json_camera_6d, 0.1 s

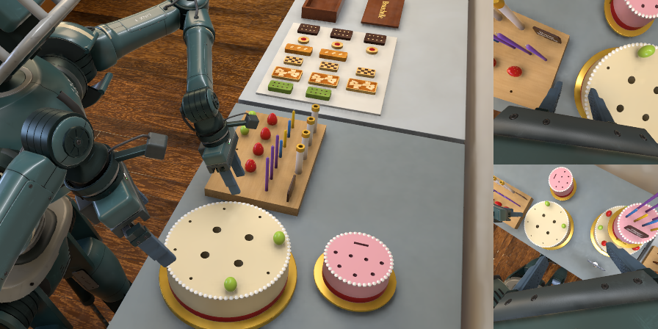R -134 88 770, 37 57 73, 43 59 -68, 110. L -22 35 1233, 35 75 57, -16 64 -75, 50. Base. Camera 1822, 0 -75 -66
{"right": {"position": [-0.134, 0.088, 0.770], "rotation": [0.820, -0.572, 0.024, 0.432, 0.592, -0.680], "gripper": 0.110}, "left": {"position": [-0.022, 0.035, 1.233], "rotation": [0.925, -0.169, -0.340, -0.158, 0.643, -0.750], "gripper": 0.050}, "base": [0.000, 0.000, 0.000]}

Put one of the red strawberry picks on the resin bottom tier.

{"right": {"position": [-0.134, 0.088, 0.770], "rotation": [0.820, -0.571, 0.024, 0.432, 0.591, -0.681], "gripper": 0.110}, "left": {"position": [-0.020, 0.003, 1.280], "rotation": [0.933, -0.205, -0.297, -0.094, 0.655, -0.749], "gripper": 0.050}, "base": [0.000, 0.000, 0.000]}
